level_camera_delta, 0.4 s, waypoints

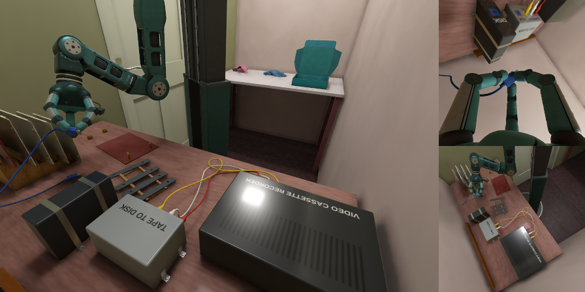R -361 221 443, 41 43 -80, 51 -84 -19, 15, tips 0 -17 151, 11 7 149, -15 9 151. Base. Camera 438, 0 52 85, 100 -1 0

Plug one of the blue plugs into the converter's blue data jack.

R593479500498515463486t500509496i491496495m514493493 B500500500
